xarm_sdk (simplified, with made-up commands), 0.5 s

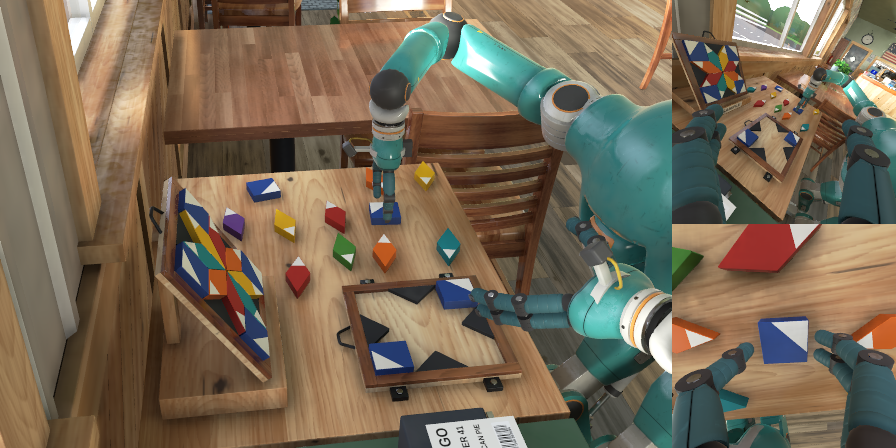R 426 -321 35, -1 0 -100, -28 -96 0, 67, tips 0 -43 145, 12 41 147, -12 41 147. L 490 251 298, 20 -96 -21, -90 -26 35, 126, tips 0 75 145, 12 -74 147, -12 -74 147. Base. Camera 925 829 801, -27 -79 -55, -95 32 1
right.set_servo_cartesian([426.4, -320.9, 34.6, -179.9, 0.4, -16.0])
right.set_gripper_position(451)
right.move_thumb(0.0, -42.5, 145.4)
right.move_index(11.5, 41.5, 146.6)
right.move_middle(-11.5, 41.5, 146.6)
left.set_servo_cartesian([490.1, 251.1, 297.6, 121.3, -66.0, -17.5])
left.set_gripper_position(850)
left.move_thumb(0.0, 75.1, 145.4)
left.move_index(11.5, -74.1, 146.5)
left.move_middle(-11.5, -74.1, 146.5)
base.move(0.0, 0.0, 0.0)

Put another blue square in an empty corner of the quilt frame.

right.set_servo_cartesian([426.4, -320.9, 22.6, -179.9, 0.4, -16.0])
right.set_gripper_position(376)
right.move_thumb(0.0, -36.1, 145.4)
right.move_index(11.5, 35.2, 146.6)
right.move_middle(-11.5, 35.2, 146.6)
left.set_servo_cartesian([489.9, 251.1, 297.7, 121.3, -66.0, -17.5])
base.move(-0.1, 0.1, 0.0)
